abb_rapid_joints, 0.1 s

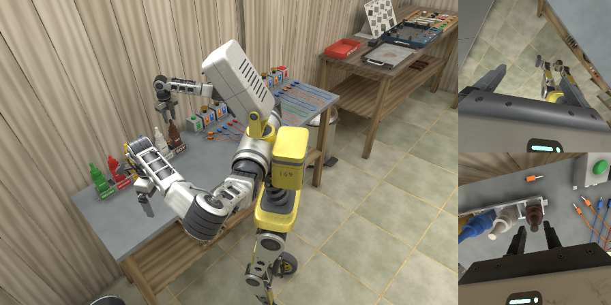R joints 84 31 -64 51 71 -105 45, 589 -298 213, 0 0 -100, -47 -88 0, 36. L joints 3 122 22 119 130 -94 35, 303 317 361, 0 0 -100, 0 -100 0, 110. Torso joints 481. Base. Camera -164 851 1095, 28 -71 -65, -95 -29 -9
T_ROB_R: MoveAbsJ [84.1,30.7,-63.6,50.8,70.7,-104.6,44.6], vmax, fine, tool0;
T_ROB_R: g_MoveTo 35.8;
T_ROB_L: MoveAbsJ [2.9,122.0,21.6,118.7,129.6,-93.6,35.5], vmax, fine, tool0;
T_ROB_L: g_MoveTo 110.0;
Set_torso [481.0];
Set_base [0.0,0.0,0.0];

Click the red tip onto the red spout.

T_ROB_R: MoveAbsJ [86.2,33.0,-62.1,54.2,71.5,-108.8,47.3], vmax, fine, tool0;
T_ROB_L: MoveAbsJ [3.0,122.0,21.7,118.8,129.7,-93.5,35.5], vmax, fine, tool0;
